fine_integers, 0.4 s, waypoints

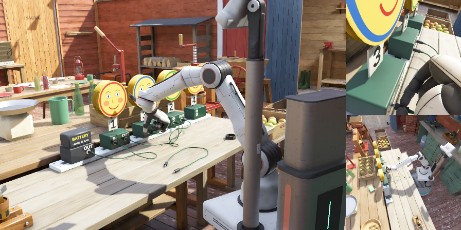R 772 112 45, 38 13 -91, 31 -95 0, 0, tips 25 51 154, 26 77 157, 9 64 90, -14 60 80, -31 59 73. Base. Camera -825 866 609, 84 -47 -26, -50 -87 -3
77167,11180,4546,-29742,-4770,-6288,0,2516,5080,15446,2621,7726,15689,930,6353,8991,-1410,6039,8021,-3083,5868,7273,0,0,0

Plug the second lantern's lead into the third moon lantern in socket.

77811,11503,4746,-29831,-4502,-6272,0,2895,7309,14265,3017,5634,14403,931,6424,8842,-1507,6113,7869,-3088,5949,7162,7,34,1
